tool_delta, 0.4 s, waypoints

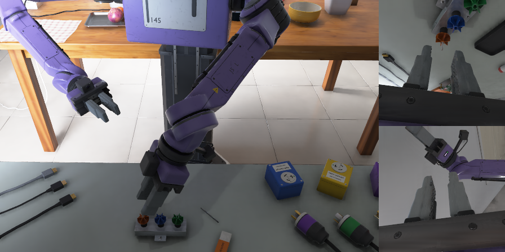R -188 465 643, 66 -3 -75, 74 -17 65, 22. L -84 538 436, -43 89 -16, 33 -1 -95, 31. Camera 1426, 0 62 79, 100 0 0

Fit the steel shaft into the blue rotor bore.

R500500500500500500500 L515498480496519521509
